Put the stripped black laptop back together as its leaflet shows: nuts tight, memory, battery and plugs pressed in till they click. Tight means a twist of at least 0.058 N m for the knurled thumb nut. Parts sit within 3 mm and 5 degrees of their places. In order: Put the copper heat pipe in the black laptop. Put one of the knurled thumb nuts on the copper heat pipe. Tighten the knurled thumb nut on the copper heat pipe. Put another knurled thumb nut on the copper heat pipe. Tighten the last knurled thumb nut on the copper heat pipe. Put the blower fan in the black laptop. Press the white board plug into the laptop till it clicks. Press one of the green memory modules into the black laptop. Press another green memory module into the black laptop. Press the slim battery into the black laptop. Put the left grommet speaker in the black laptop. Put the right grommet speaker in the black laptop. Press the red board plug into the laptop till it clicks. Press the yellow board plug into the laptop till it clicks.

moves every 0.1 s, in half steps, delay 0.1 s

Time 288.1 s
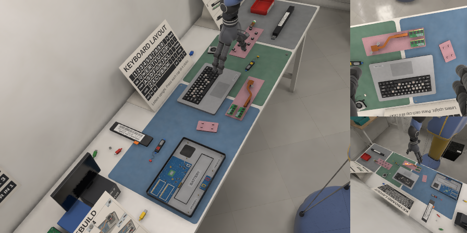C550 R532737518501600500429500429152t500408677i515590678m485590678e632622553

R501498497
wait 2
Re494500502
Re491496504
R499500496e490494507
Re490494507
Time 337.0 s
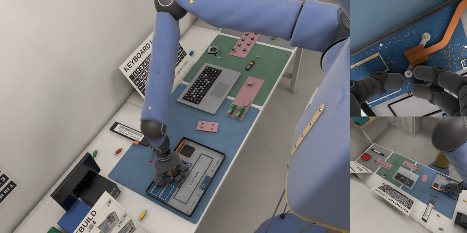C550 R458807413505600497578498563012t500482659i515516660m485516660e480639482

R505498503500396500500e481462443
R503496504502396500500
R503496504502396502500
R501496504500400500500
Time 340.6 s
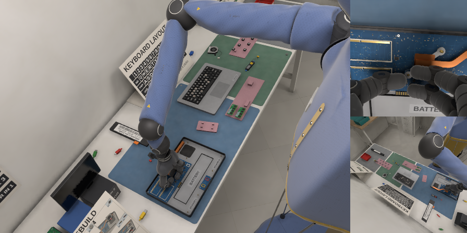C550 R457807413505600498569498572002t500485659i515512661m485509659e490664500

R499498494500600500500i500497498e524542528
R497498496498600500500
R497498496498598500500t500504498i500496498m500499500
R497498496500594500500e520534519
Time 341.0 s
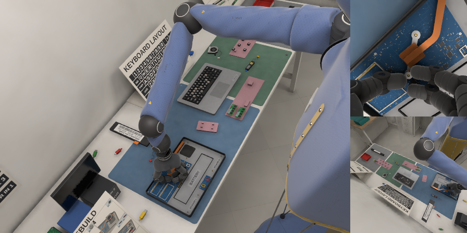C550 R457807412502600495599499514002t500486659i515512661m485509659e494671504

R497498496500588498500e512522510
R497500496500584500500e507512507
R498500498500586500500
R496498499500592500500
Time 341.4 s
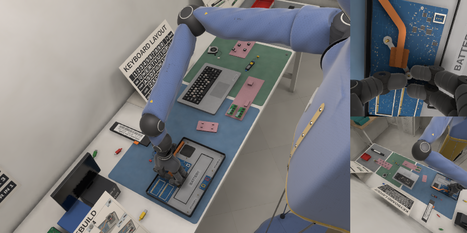C550 R456807412498600495581498441001t500486659i515512661m485508659e497678507

R496498501500594500500e514530508
R496500501498594500500
R496500501500592500500
R498498502500592500500e508526500
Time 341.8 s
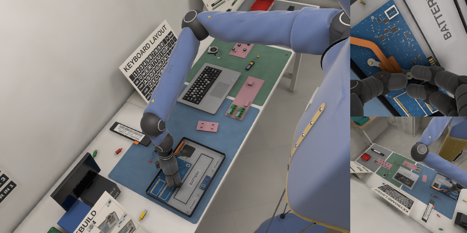C550 R455807413496600497522498402001t500486659i515512661m485508659e500685508

R498498502500592500500
R498500502500592500500
R498500502500592500500e503524493
R498498502502592502500
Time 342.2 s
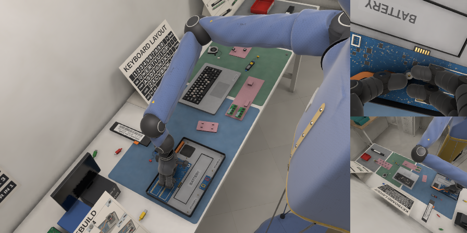C550 R455807414495600500453498412001t500486659i515512661m485508659e501690508

R501498504502594500500
R501500504500592500500
R503500504500592500500e502520491
R505500503500592500500
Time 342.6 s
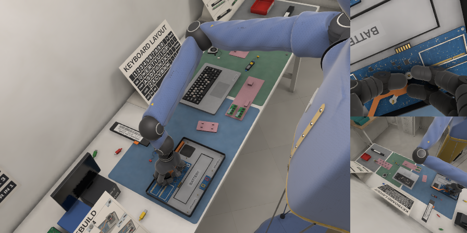C550 R456807415497600504407498464001t500486659i515512661m485508659e502695506

R504500501500584500500e497502494
R504498501500570500500e478458494
R502498502502548500500e475444495
R502498502502522500500
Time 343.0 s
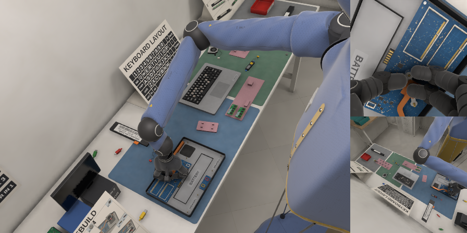C550 R456807415499600505401498517001t500486659i515512661m485508659e498690504

hold
hold
Rt500502499
Rt500501500i500498499
Rt500499500i500501500m500501500
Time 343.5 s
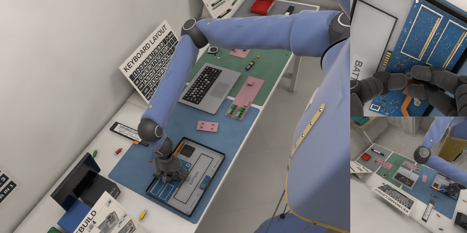C550 R457807415499600505402498519001t500486659i515512661m485508659e498689504

Rt500498500i500502500m500502500
Rt500496500i500504500m500504500
Rt500496500i500505500m500505500
Ri500503500m500506501
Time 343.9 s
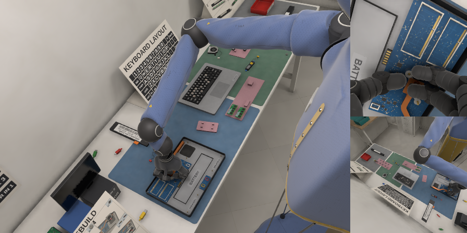C550 R457807416499600506402498519007t500483659i515515661m485510659e498689504

R499498496
Rm500503501e498494500
R501496496i500500499e496486503
R501494496500498500500m500501500e492476500
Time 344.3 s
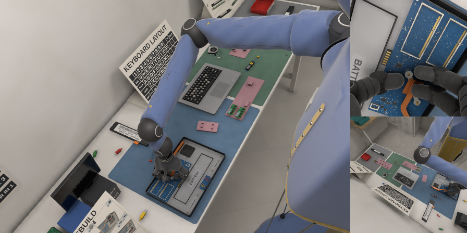C550 R456807416499600506402498519012t500482659i515517661m485515660e497687504

R500496498500478500500m500501500e487462498
R498496500500454500500
R498496500500432500500e494472503
R496496499500418500500
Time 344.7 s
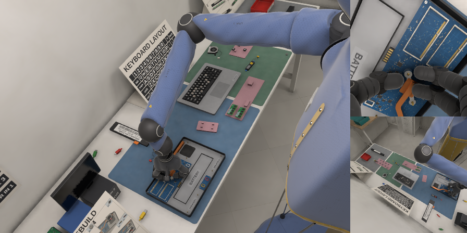C550 R456807415498600505400498495013t500481659i515517660m485516660e495680503

R495496497500410500500
R497498496502408500500e497472505
R497496494500408500500
R498496492500414500500e503490507
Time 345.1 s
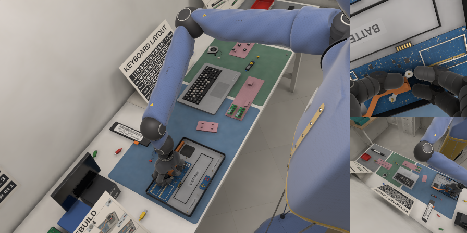C550 R455807415495600503421498439013t500481659i515517660m485516660e494675504

R499498494500420500500
R499498494500420500500
R499498494500414502500
R502498491500408502500e493470497
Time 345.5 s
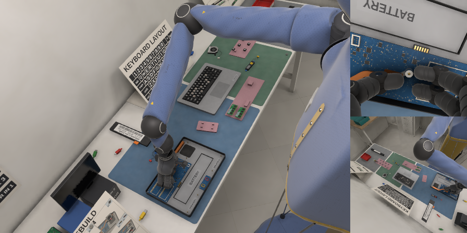C550 R454807414495600499482498402013t500481659i515517660m485516660e494671504

R503496493500408500500e491464494
R501496494500406500500
R503498493500404500500
R505498493502404500500e484464483
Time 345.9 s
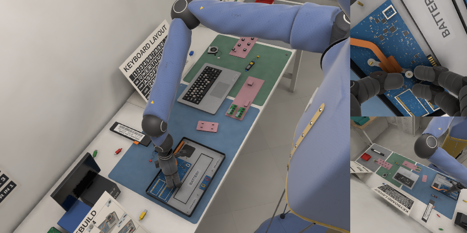C550 R455807413496600496552498414013t500481659i515517660m485516660e491663502

R505496493502404500500
R505496495500404500500
R507498497500404500500
R508498498500402500500e480456469
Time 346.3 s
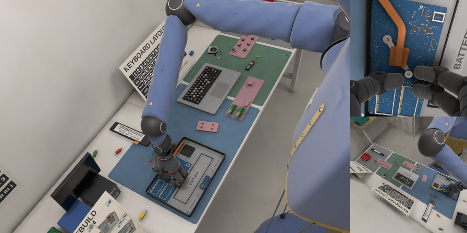C550 R456807412500600495596498472013t500481659i515517660m485516660e488655497

R508498498500400500500e479454465
R506496499500400500500e481458465
R506496501500400500500
R504496501502398502500e479460457
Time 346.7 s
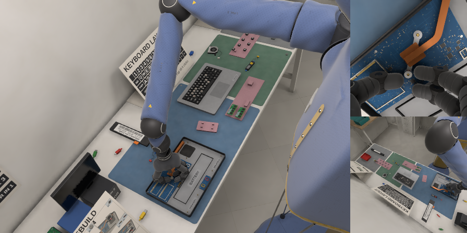C550 R457807412504600496588498547013t500481659i515517660m485516660e483645489

R504498501502400502500e478458451
R503498504502400500500
R503498504500396500500e481458447
R501496504500396500500
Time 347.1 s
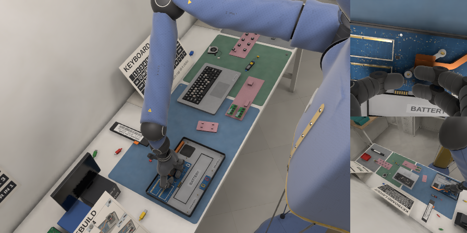C550 R458807414505600500530498595013t500481659i515517660m485516660e478635477

R501498504502396500500
R501498504502396500500
R499496504500400500500
R496496503500408500500e496484478
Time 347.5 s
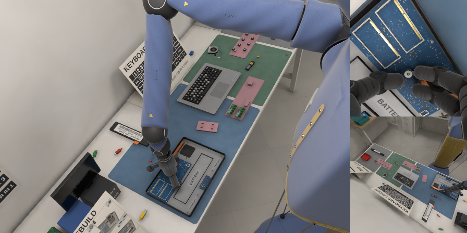C550 R458807415504600504452498588013t500481659i515517660m485516660e475626465

R498498500500422500500e501518516
R498498502500438502500e510538549
R498500502500462502500e512540551
R502504500e506536529
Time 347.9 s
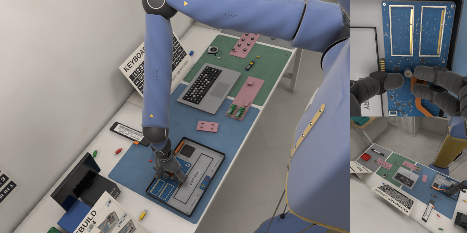C550 R457807416501600505413498550013t500481659i515517660m485516660e477631472

Re503520516
hold
hold
hold
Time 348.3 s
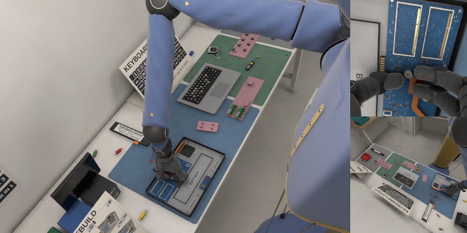C550 R457807416501600505412498548013t500481659i515517660m485516660e477633473

hold
hold
Rt500506499i500495500m500495500
hold
Rt500505500i500495500m500495500
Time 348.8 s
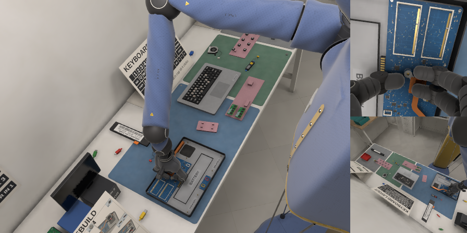C550 R457807416501600505412498548006t500485659i515514660m485513660e477633473

Rt500499500i500495500m500495500
Ri500499500m500495500
Rt500501499i500499499m500500499
Rt500503498i500499498m500500499
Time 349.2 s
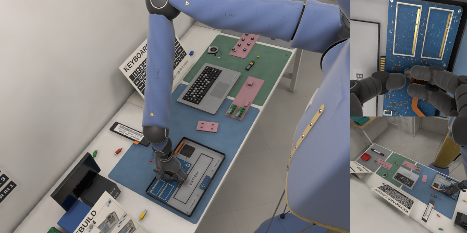C550 R457807416501600505412498548003t500484659i515512660m485509660e477633473

Rt500502499i500499499m500502499
R501498496500508500500t500503499i500498499m500499500e503520516
R503498495500530500500m500500501e517556558
R504498497500556500500m500499500e528584580
R504500499500580500500i500497499
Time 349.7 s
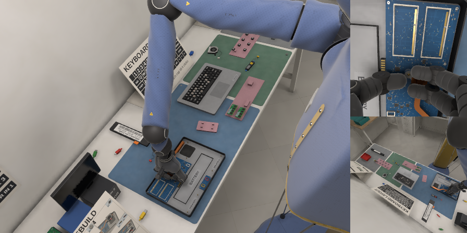C550 R457807415502600505421498562003t500486658i515513660m485509660e481643484

R504500497500594500500t500503499i500496499
R503500493502600500500m500499499
R503500493500602498500t500504498
R501500494500602500500
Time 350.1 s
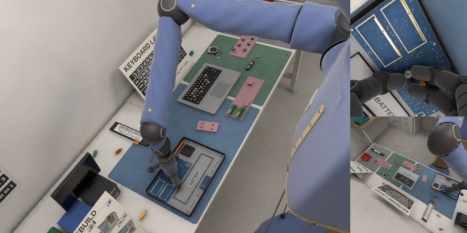C550 R458807414505600503481498598002t500485659i515512661m485509659e485654492

R501500494500602500500
R499500494500602500500e523544532
R499500494500602500500
R497500494500602500500
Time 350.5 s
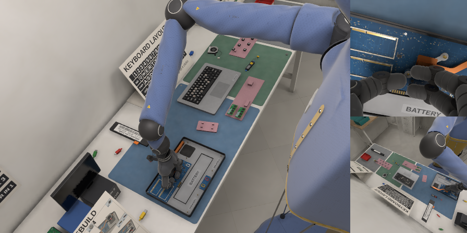C550 R458807413505600499555498583002t500485659i515512661m485508659e489664499

R497500496500602500500e524542528
R495500497500602500500
R496500499500598500500
R496498499498596500500
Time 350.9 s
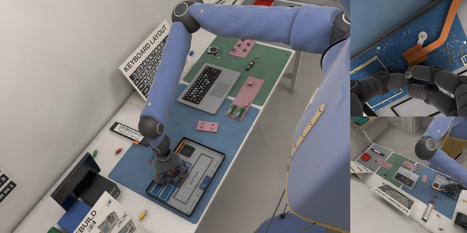C550 R457807412503600496595498530002t500485659i515512661m485508659e493670503

R498498498498590500500e520534517
R498500500500586500500e510514510
R498500500500584500500e507510507
R496498501500590500500
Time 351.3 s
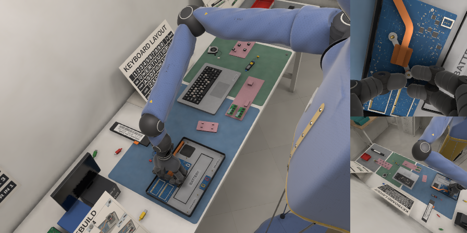C550 R456807412499600495589498454002t500486659i515512661m485508659e497677507

R496498503500594500500
R498500502500594500500e514532508
R498498502500592500500
R498498502500592500500
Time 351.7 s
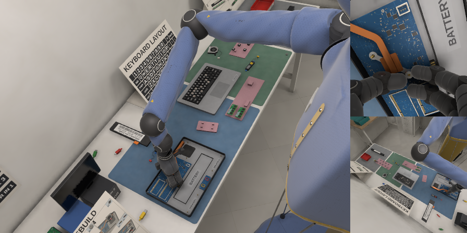C550 R455807413496600496537498407002t500486659i515513661m485508659e500684508

R498498502500592500500m500499500e508526500
R498498502500592502500i500495497
R500500502500592500500t500502499
R500498502500592500500e505524495
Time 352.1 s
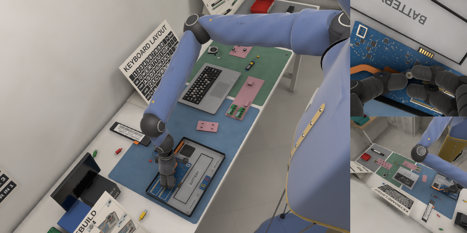C550 R455807414495600499476498403001t500487658i515513661m485508659e501689508

R500498502500592500500
R502498502500592500500
R504498501500592500500e500518492
R504500501500592500500
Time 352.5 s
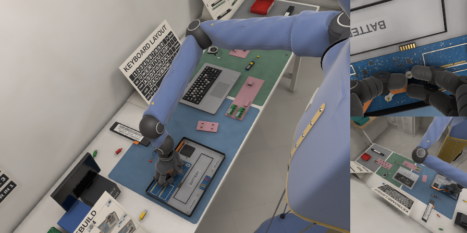C550 R455807415496600503418498442001t500486659i515513661m485507659e502694507

R504500501500590500500e498514490
R504498499502576500500e484478491
R504498499500558500500e471444489
R502498500500532500500
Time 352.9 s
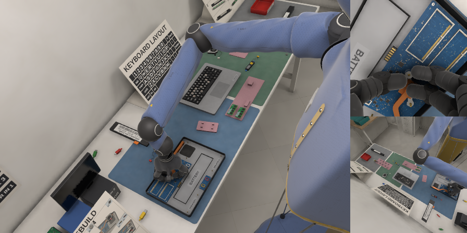C550 R456807415499600505401498510002t500486659i515513660m485507659e499691504

Re494484499
hold
hold
Ri500497498
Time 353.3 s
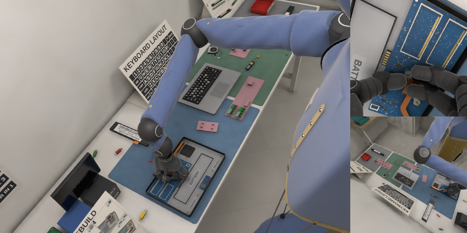C550 R456807415499600505402498519002t500485659i515512660m485507659e498689504

Rt500501500i500499500
Rt500499500i500501500m500501500
Rt500497500i500502500m500503500
Rt500496500i500504500m500504500
Rm500507501
Rm500506501
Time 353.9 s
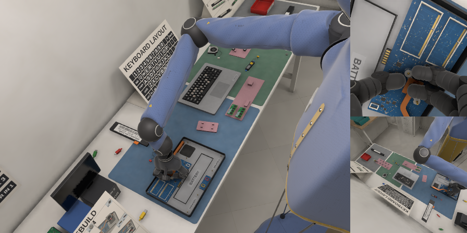C550 R456807416499600506402498519006t500483659i515514660m485510659e498688504

R501498496m500505501
hold
R502496498e496490499
R502494498500496500500t500501499e489474496
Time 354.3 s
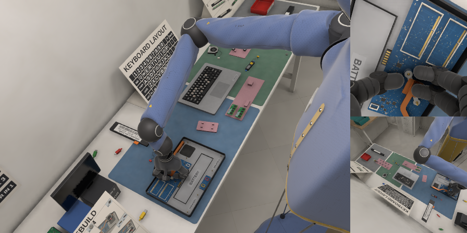C550 R456807416499600505402498519012t500481659i515516661m485516660e498687504

R500494498500478500500e485460495
R498496498500454500500
R498496498500432500500
R498496498500416500500e496474503
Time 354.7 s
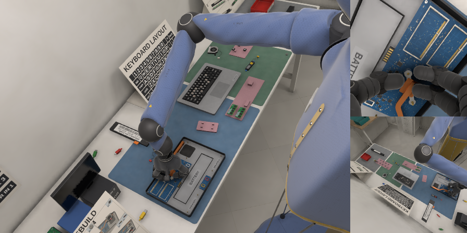C550 R456807415498600505400498494012t500482658i515516661m485516660e495681504

R495496497502408500500
R497498494502408500500e494472501
R497498493500410500500
R499498494500414500500e504488509
